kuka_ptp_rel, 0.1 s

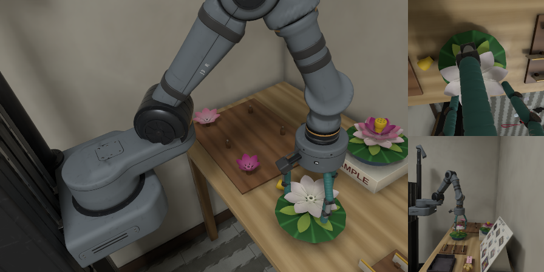R joints -2 35 32 124 -7 28 -79, 473 -162 97, 0 1 -100, 62 -78 -1, 107. Torso joints 750. Base. Camera 107 -494 699, 27 73 -62, 88 -45 -15

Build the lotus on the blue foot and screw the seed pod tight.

PTP_REL {A1 -0.03, A2 0.01, A3 0.44, A4 -0.08, A5 0.11, A6 -0.42, A7 0.13}
GRIP(107.0)
